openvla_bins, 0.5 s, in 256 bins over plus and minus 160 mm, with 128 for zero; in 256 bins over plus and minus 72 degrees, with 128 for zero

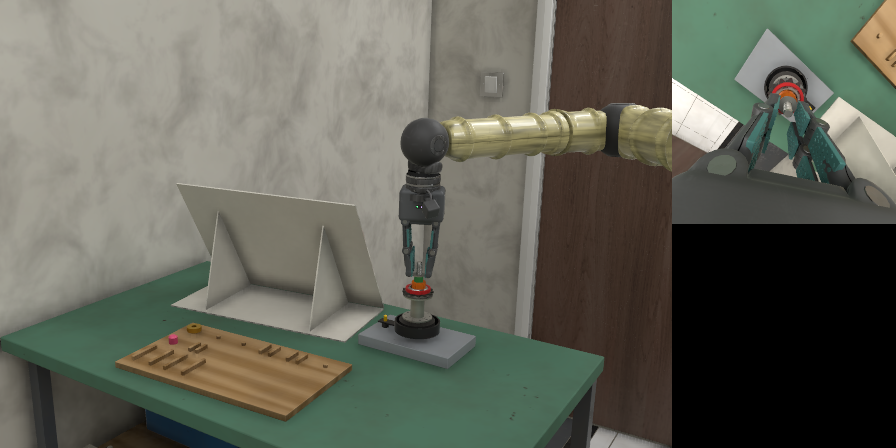R 157 75 1436, -1 96 26, -98 -6 18, 22. Base. Camera 614, 0 -96 -27

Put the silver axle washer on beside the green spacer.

128 127 128 128 128 128 73 128 128 128
